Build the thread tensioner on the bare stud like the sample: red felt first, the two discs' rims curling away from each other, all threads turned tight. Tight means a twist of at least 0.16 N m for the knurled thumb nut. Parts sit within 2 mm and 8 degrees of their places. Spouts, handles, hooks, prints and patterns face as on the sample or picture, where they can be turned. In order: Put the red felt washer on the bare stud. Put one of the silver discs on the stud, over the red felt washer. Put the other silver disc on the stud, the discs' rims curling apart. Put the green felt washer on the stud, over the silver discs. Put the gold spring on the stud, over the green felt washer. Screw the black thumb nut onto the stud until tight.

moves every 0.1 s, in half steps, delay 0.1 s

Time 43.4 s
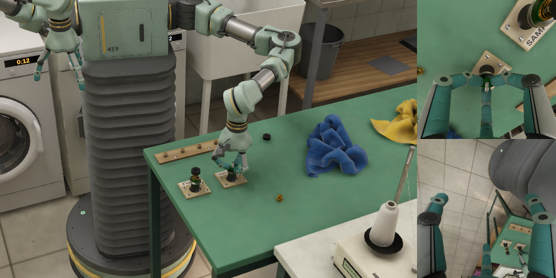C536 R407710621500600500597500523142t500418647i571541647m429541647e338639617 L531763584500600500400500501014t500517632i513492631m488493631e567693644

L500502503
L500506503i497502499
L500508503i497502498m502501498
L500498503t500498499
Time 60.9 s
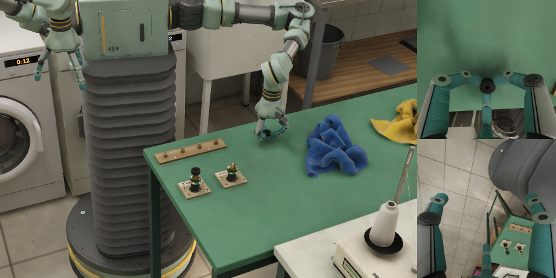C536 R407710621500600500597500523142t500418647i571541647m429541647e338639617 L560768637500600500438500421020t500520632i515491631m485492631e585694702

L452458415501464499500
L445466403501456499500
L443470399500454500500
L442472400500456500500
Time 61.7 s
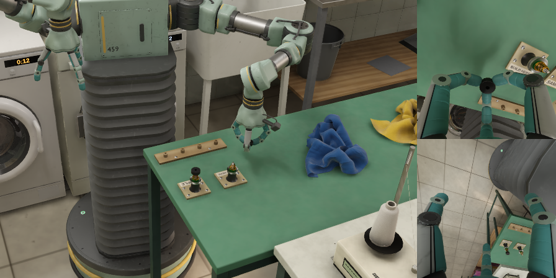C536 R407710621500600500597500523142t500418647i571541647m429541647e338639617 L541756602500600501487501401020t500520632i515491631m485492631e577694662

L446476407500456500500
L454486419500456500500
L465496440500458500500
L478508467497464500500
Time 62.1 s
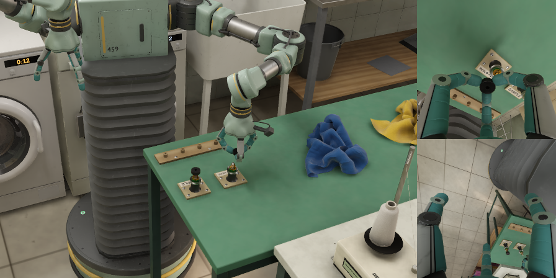C536 R407710620500600500597500523142t500418647i571541647m429541647e338639617 L533754588500600501512501401020t500520632i515491631m485492631e570694649

L491512489497476500500
L497510500499488499500
L499502501500496500500
hold
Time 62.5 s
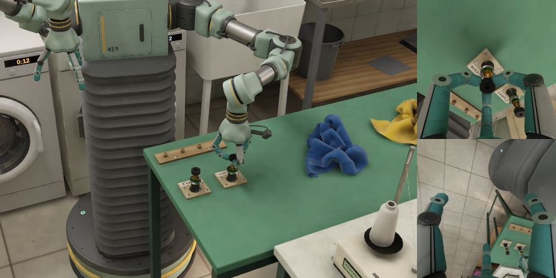C536 R407710621500600500597500523142t500418647i571541647m429541647e338639617 L531756585500600501526500404020t500520632i515491631m485492631e567697644

hold
L500498503
hold
hold
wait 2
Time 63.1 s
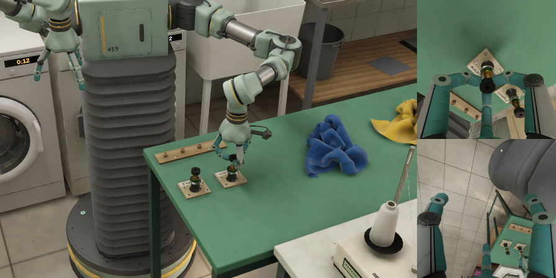C536 R407710621500600500597500523142t500418647i571541647m429541647e338639617 L531756585500600501526501404020t500520632i515491631m485492631e567697645

hold
L501498501
L501502501
L501506501
L500508503
L499508501
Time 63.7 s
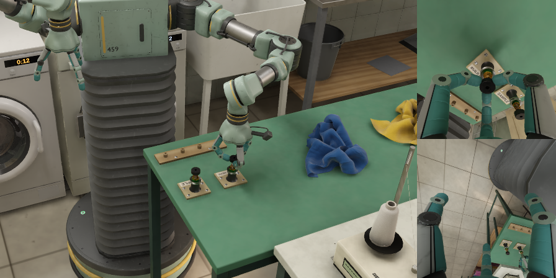C536 R407710621500600500597500523142t500418647i571541647m429541647e338639617 L531757584500600501526501404020t500520632i515491631m485492631e567697645

L499506501
hold
hold
hold
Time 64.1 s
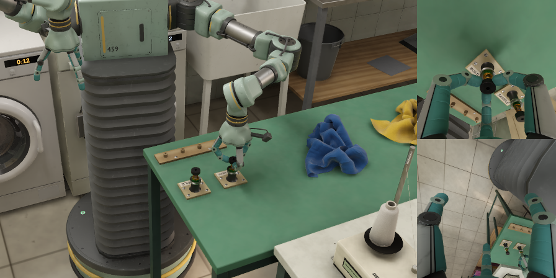C536 R407710621500600500597500523142t500418647i571541647m429541647e338639617 L531758584500600501526501403020t500519632i514491631m485491631e567698645

L501498501500544500500
L501498501500590500500t500493496i491506494m510506494
L501498501500622500500i491506493m511506493
L501498501499626501500
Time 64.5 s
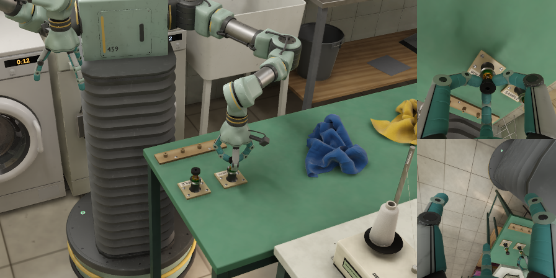C536 R407710621500600500597500523142t500418647i571541647m429541647e338639617 L531758584500600501483501402019t500519631i514491631m485491631e567695644

L500498503499626501500
L500498503500628500500
L500498503500628500500
L500498503501628501500
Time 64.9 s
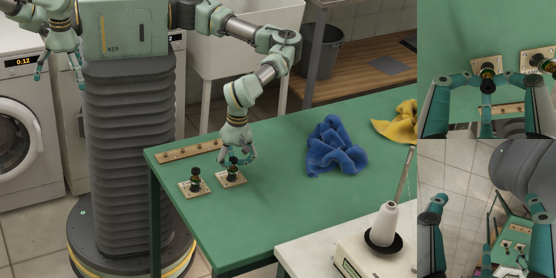C536 R407710620500600500597500523142t500418647i571541647m429541647e338639617 L531758584500600500417500444019t500520631i514492631m486492631e567691644

L500498503501626501500
L500498503500626500500
L500498503500628500500
L499498504500628500500
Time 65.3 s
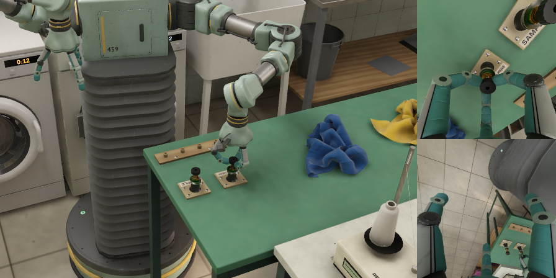C536 R407710620500600500597500523142t500418647i571541647m429541647e338639617 L531758584500600500402500521019t500520632i515492631m487491631e567687644

L499498504500628500500t500492495m508506494
L499496504500626500500
L499496504501628501500
L499498504501620501500
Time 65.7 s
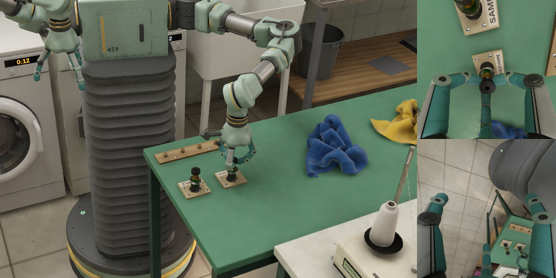C536 R407710620500600500597500523142t500418647i571541647m429541647e338639617 L531758584500600500439500579019t500519631i515492631m487491631e566684643

L500498506500582500500
L500496506500540500500
hold
hold
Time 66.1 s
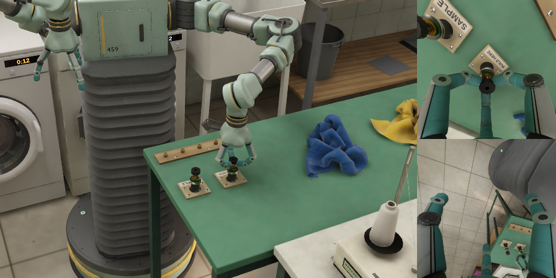C536 R407710620500600500597500523142t500418647i571541647m429541647e338639617 L531758584500600500482500598019t500519631i515491631m486491631e566682643

hold
L502496507500496500500t500496498i494503497m504504497
L502496507500488500500t500499500i499500500m501500500
L502496507500450500500t500502500i501499500m499499500
L503496505500408500500t500503500i502499500m498499500
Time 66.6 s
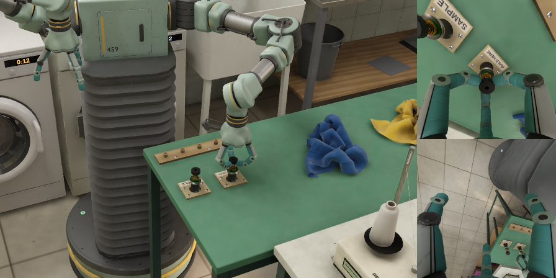C536 R407710620500600500597500523142t500418647i571541647m429541647e338639617 L531758584500600501473499596022t500520632i516490632m486489632e566682643

L503496505500380500500t500504499i502499499m496499499
L502498504499370499500t500504500i504498499m494499500
L500498503499370499500t500503501i504497500
L500498503499370499500m496499501
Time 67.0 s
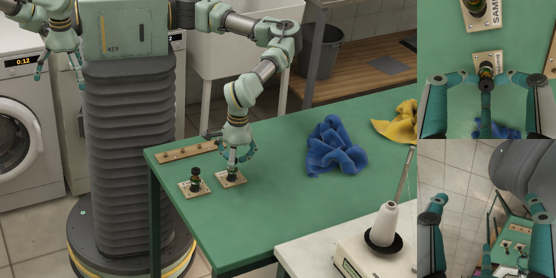C536 R407710621500600500597500523142t500418647i571541647m429541647e338639617 L532758584500600501419500558030t500524631i520489631m482488631e567684644

L500496503500372500500e501530499
L499498504500372500500i500500501m498499501
L497498503500372500500i500500501
L497498503499372499500m499500501
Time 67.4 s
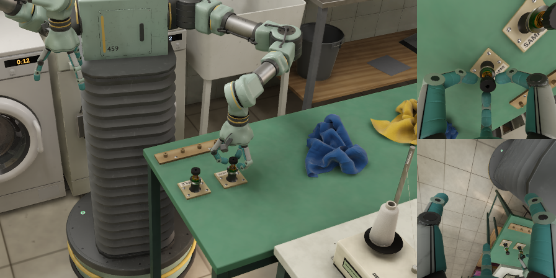C536 R407710621500600500597500523142t500418647i571541647m429541647e338638617 L532758585500600501404500471035t500525632i522487632m478487632e567690644

L499496501499372499500
L499496501499370499500
L499498501500370500500
L497498503500372500500
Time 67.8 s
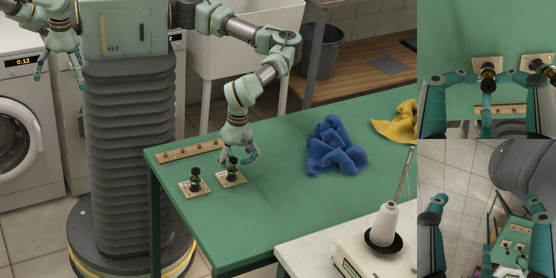C536 R407710621500600500597500523142t500418647i571541647m429541647e338638617 L531758584500600500447500415035t500525632i522487633m478487633e568693645

L497498503500372500500
L497498503500372500500
L499498501500372500500
L499496501501372499500
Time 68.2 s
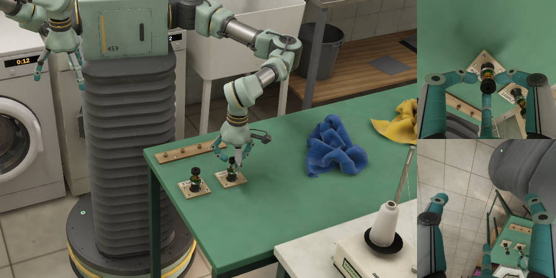C536 R407710621500600500597500523142t500418647i571541647m429541647e338638617 L531758585500600500525500403035t500525632i522487633m478487633e568697645

L499498501501372499500
L497498500501370499500
L499498501499370499500
L499496501499372499500
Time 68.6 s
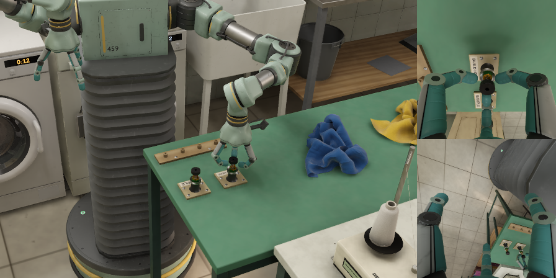C536 R407710621500600500597500523142t500418647i571541647m429541647e338638617 L531758584500600501592500461035t500525632i522487633m478487633e567703645

L499496501499372499500
L499498501500372500500
L499498501500372500500
L500498500500372500500t500496500i496502500m504502500
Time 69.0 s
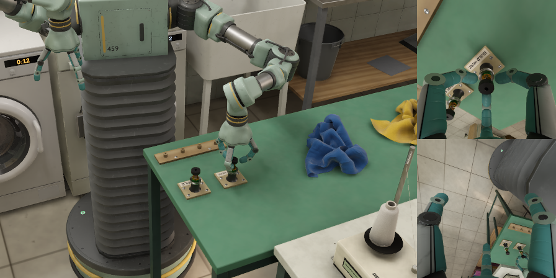C536 R407710621500600500597500523142t500418647i571541647m429541647e338638617 L531758584500600500595500530035t500525632i522487633m478487633e566707645

L500498500500372500500t500495500e494512495
L499498501500378500500i496503500m505502500
L500496503500418500500t500497500i496503500m505503500
L500496503500470500500t500497500i496503500
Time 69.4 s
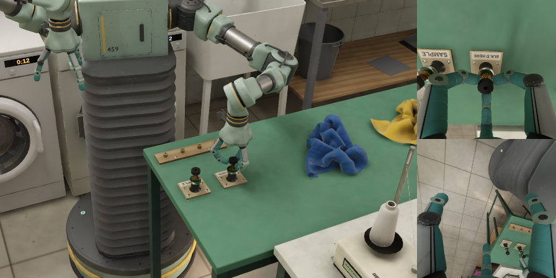C536 R407710621500600500597500523142t500418647i571541647m429541647e338639617 L531758584500600500542500591025t500520632i518490633m483490633e565711645

L500496503500540500500i500499500m503502500
L500498503500592500500t500501500i497501499m502501499
L500498503500622500500t500498498i493504496m506503496
L497498503500630500500t500496496i490506493m510505493
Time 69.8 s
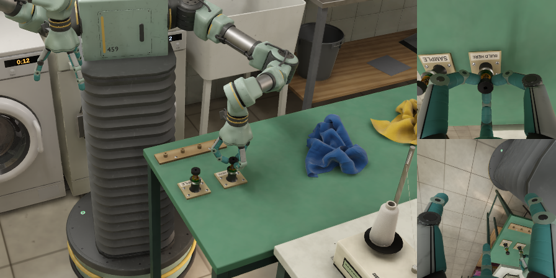C536 R407710620500600500597500523142t500418647i571541647m429541647e338639617 L531758584500600501576500565022t500519632i517490633m484491633e566707645

L499498504500632500500t500494496i488507492m511506492
L499496504500632500500t500494497i488506492m512506492
L500494506500632500500t500494497m513506492
L500494506499632501500
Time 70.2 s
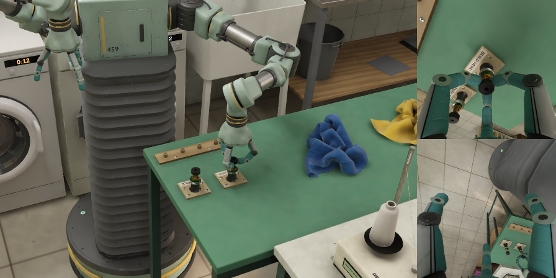C536 R407710620500600500597500523142t500418647i571541647m429541647e338639617 L531758584501600500599500488020t500518631i515491632m484492632e567702645

L500496506500632503500
L500496506501632501500i490506493m514505491
L500494506500630500500
L500494506500630500500
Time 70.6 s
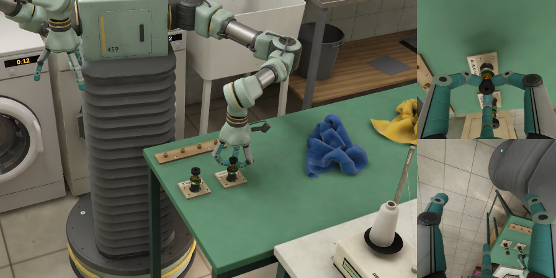C536 R407710620500600500597500523142t500418647i571541647m429541647e338639617 L531758584500600501566500425019t500518631i515492632m483493632e567698645

L500494506500632500500
L502494504500632500500
L502496504499632501500
L503496505500632503500
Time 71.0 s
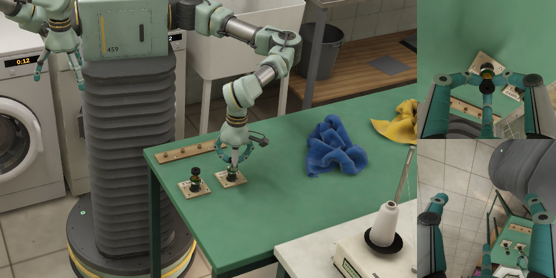C536 R407710620500600500597500523142t500418647i571541647m429541647e338639617 L531758584500600500478500402019t500519631i515493632m484493632e567692644

L503494505500632500500
L503494505500632500500
L502494504500630500500t500492495i489503493m513504492
L502496504500630500500
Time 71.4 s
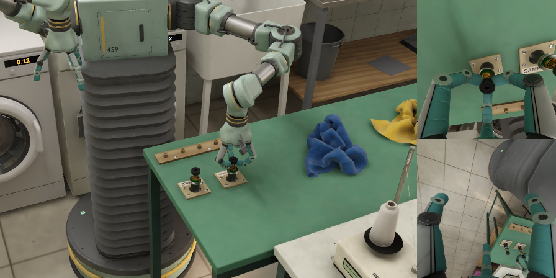C536 R407710620500600500597500523142t500418647i571541647m429541647e338639617 L531758584500600500413500451019t500519631i516493632m485493632e567688644

L502494504500632500500
L502494504500632500500
L503494503501632501500
L503494503501630501500
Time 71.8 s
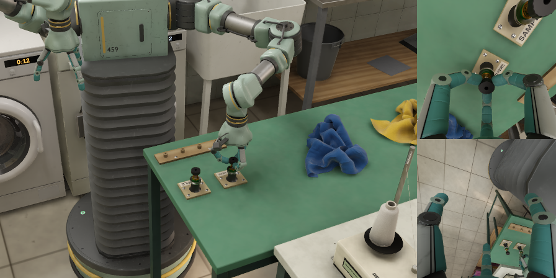C536 R407710620500600500597500523142t500418647i571541647m429541647e338639617 L531758584500600500402500521020t500519631i516493632m485493632e567685644

L503494503499632501500
L503494503499632501500
L503494503499632501500
L501494501500624500500
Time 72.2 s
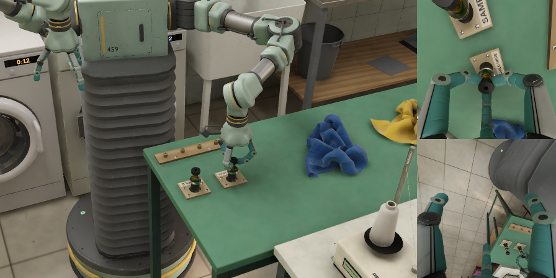C536 R407710620500600500597500523142t500418647i571541647m429541647e338639617 L531758584500600500459499591020t500518631i517492632m486492632e566681643

L501494501500586500500
hold
L501494501500510500500
hold
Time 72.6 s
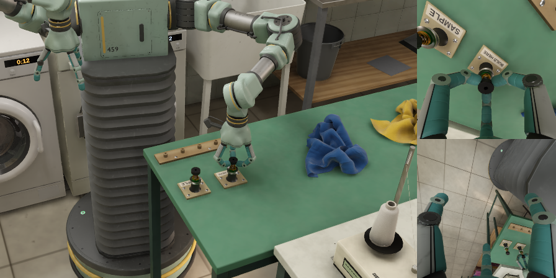C536 R407710620500600500597500523142t500418647i571541647m429541647e338639617 L531758584500600501496499600020t500518631i517492632m485492632e565680643

Lt500494496i487504492m511506492
Lt500495497i490503494m508505494
L501494501499496499500t500498499i496501498m503502498
L501492501499488499500t500501500i501500500m500499500
L503492500499450499500t500502500i502499500m499499500
L503494500500408500500t500503500i502498500m498499500
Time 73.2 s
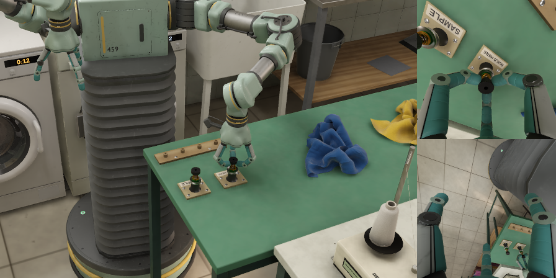C536 R407710621500600500597500523142t500418647i571541647m429541647e338639617 L531758584500600500492500600023t500519631i518491633m484491633e565680643

L501496501500378500500t500504499i502497499m497498499
L500496503500370500500t500506500i503496499m494497500
L500498503500368500500t500503501
L497498503500368500500i501499500
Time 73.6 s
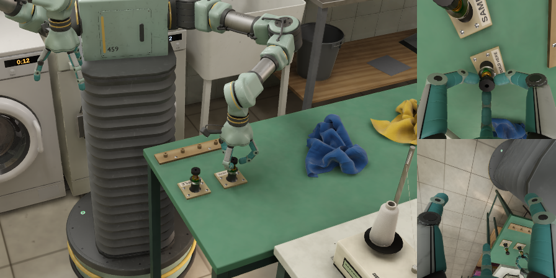C536 R407710621500600500597500523142t500418647i571541647m429541647e338639617 L532758584500600501427500568032t500525631i521488632m480489632e566682643

L497498503499368499500t500500501
L499498504499368499500
L500498503499368499500
L500496503500368500500
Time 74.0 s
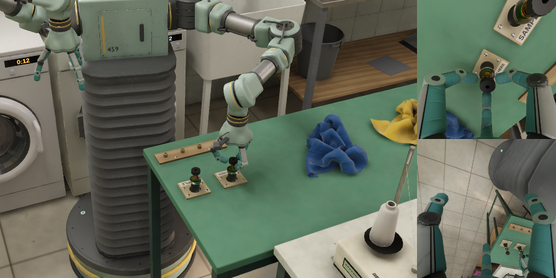C536 R407710621500600500597500523142t500418647i571541647m429541647e338639617 L532758584500600500400500491035t500525633i522488632m478488633e567686644

L499498504500370500500
L497496503500370500500
L497498503500368500500
L499496501500368500500
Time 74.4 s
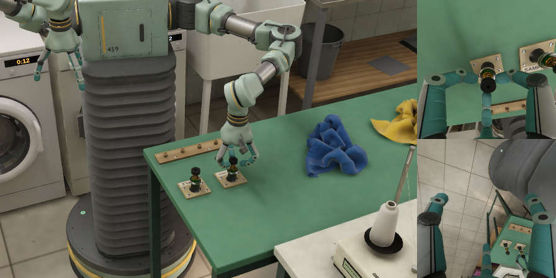C536 R407710621500600500597500523142t500418647i571541647m429541647e338639617 L531758584500600500439500421035t500525633i522488632m478488633e567689644

L499498501501368499500
L499498501501370499500
L496498502499370499500
L497498503499368499500
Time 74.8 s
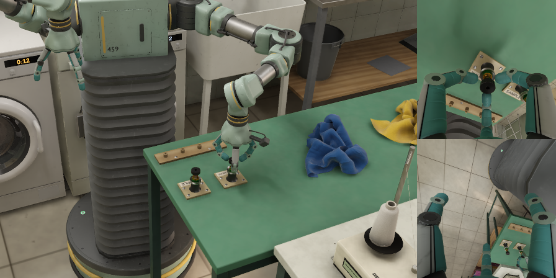C536 R407710621500600500597500523142t500418647i571541647m429541647e338639617 L531758584500600501507501400035t500525633i522488632m478488633e567692644

L497498503500368500500
L499498501500368500500
L500496500500368500500
L499498501501368499500
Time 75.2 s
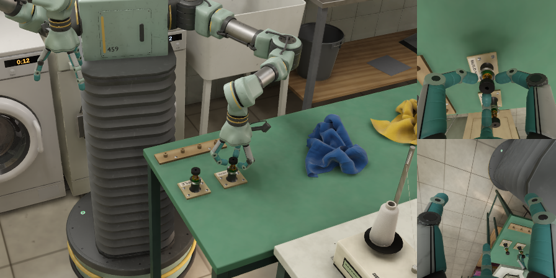C536 R407710621500600500597500523142t500418647i571541647m429541647e338639617 L531758584500600500585500447035t500525633i522488632m478488633e567698645

L499498501501370499500e493534496
L497498500500370500500
L499498501499368499500
L500496500499368499500t500495500i497501500m504502500
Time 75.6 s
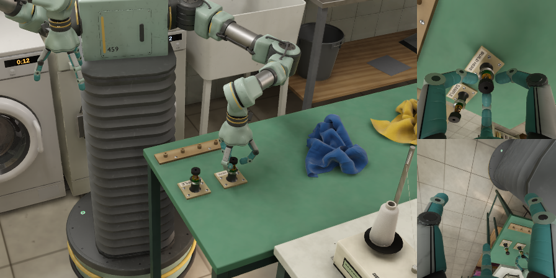C536 R407710621500600500597500523142t500418647i571541647m429541647e338639617 L531758584500600501599500516035t500525633i522488632m478488633e567703645

L500496503501368499500i496502500
L500496500500378500500t500495500m504502500
L499498501500418500500t500497500i496502500m505502500
L499498501499470499500t500497500i498501500m504502500
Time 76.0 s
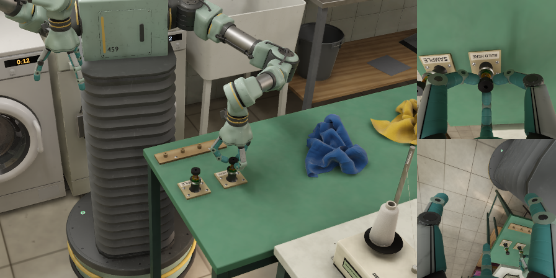C536 R407710621500600500597500523142t500418647i571541647m429541647e338639617 L531758584500600501555499584026t500521633i519489632m481490633e565708644

L499498501500538500500t500501500i499500500m501500500
L499498501500590500500t500499498i496502497m503502497
L500498503500622500500t500496496i493504495m506503495
L500498503500632500500t500494496i491505494m508504494
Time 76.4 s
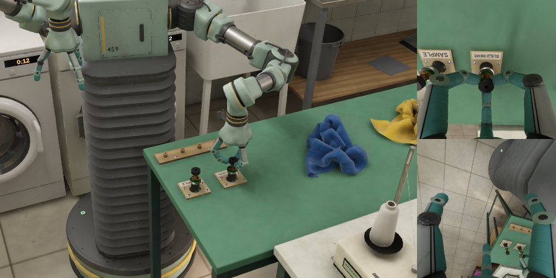C536 R407710621500600500597500523142t500418647i571541647m429541647e338639617 L531758584500600501569499572022t500520632i517490632m484491632e566706644

L500496503500632500500t500494497i491505495m509504495
L500494503500632500500t500494497i491506494m510505494
L500494503499632501500i490506494
L500496503501632501500
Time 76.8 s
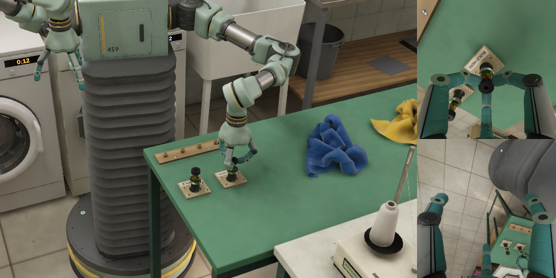C536 R407710620500600500597500523142t500418647i571541647m429541647e338639617 L531758584501600500600499507020t500518631i516491631m485491631e567701644

L500496503501632501500
L502494504500632500500
L502494504499632501500i491506494
L502496504499630501500
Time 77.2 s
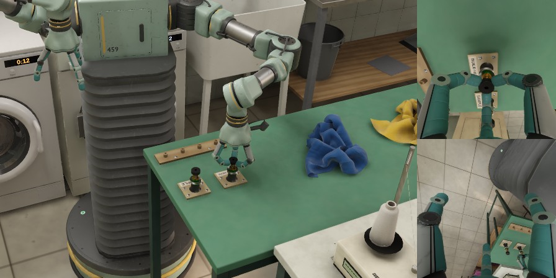C536 R407710620500600500597500523142t500418647i571541647m429541647e338639617 L531758584500600500564500424020t500518631i515491631m484492631e567695644

L502496504500630500500m511505493
L502496504500632500500
L502496504500632500500
L503494503501632501500
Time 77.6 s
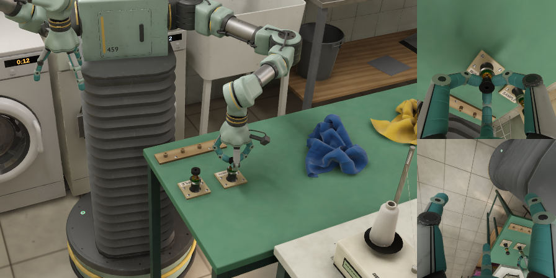C536 R407710620500600500597500523142t500418647i571541647m429541647e338639617 L531758584500600500487500401020t500518631i515492631m484492631e567691644

L503494503500632500500
L503494503500632500500
L503496503499632501500
L503496503501632501500
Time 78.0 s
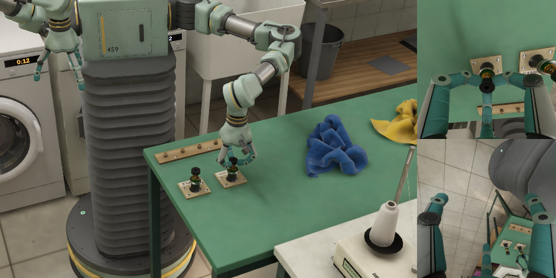C536 R407710620500600500597500523142t500418647i571541647m429541647e338639617 L531758584500600500424501435020t500519632i515492631m484492631e567688644

L501496501500632500500
L501494501500630500500
L501494501499630501500
L501494501500632500500
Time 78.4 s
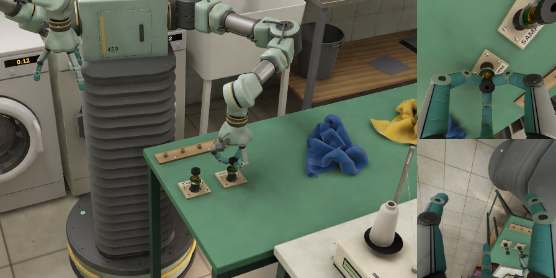C536 R407710620500600500597500523142t500418647i571541647m429541647e338639617 L531758584500600500401500512020t500519632i516493631m485493631e566684643

L501496501500632500500
L501494501500632500500
L501494501501632501500
L501494501500624500500
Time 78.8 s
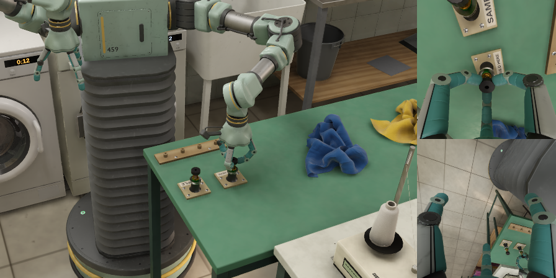C536 R407710620500600500597500523142t500418647i571541647m429541647e338639617 L531758584500600500442500582020t500519632i516493631m485492631e566681643

L500494503500586500500t500492495m509505494
hold
hold
hold
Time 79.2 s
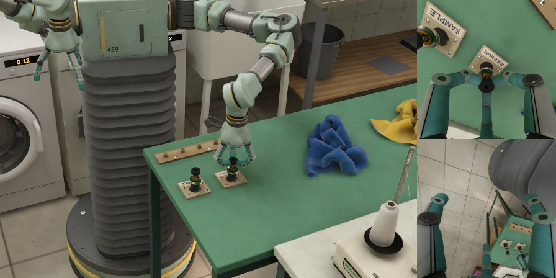C536 R407710620500600500597500523142t500418647i571541647m429541647e338639617 L531758584500600501497499600020t500518631i517492631m485492631e565679642

L501496501t500495497i492504495m507504495
L501496501500488500500t500498499i497501499m502501499
L501496501500450500500t500501500i501500500m499500500
L501496501500406500500t500502500i501499500m498499500
L501498501499378499500t500503500i502498500m497499500
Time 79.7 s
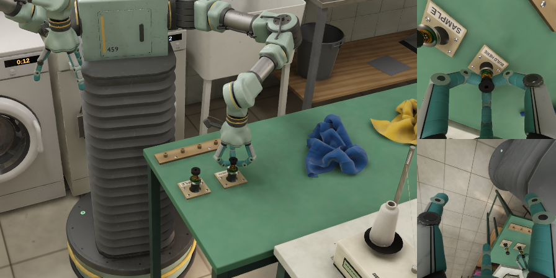C536 R407710621500600500597500523142t500418647i571541647m429541647e338639617 L531758584500600501488499599022t500519632i518492632m485491632e565679642

L501498501499370499500t500504500i503498500m496498500
L500498503500368500500t500505500i504496500m495497500
L500498503500368500500t500503500i502497500
L499498504500368500500m497498501
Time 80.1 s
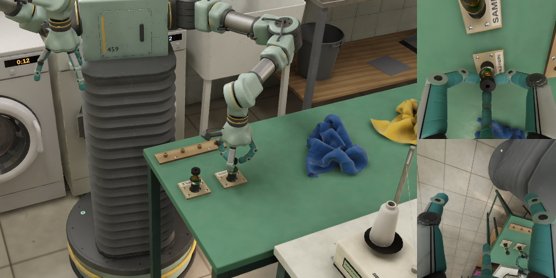C536 R407710621500600500597500523142t500418647i571541647m429541647e338639617 L532758584500600501415500553032t500525632i522489632m480489632e566683643

L499496504499368499500t500500501i500499501
L499498504500368500500
L499496504500368500500
L499498501500368500500
